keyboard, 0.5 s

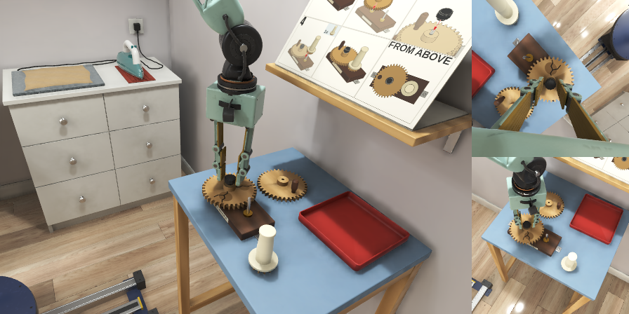R 19 502 716, 0 100 0, -94 0 34, 40. Camera 594, 3 53 85, 100 -6 0

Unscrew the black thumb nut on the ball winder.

> x19
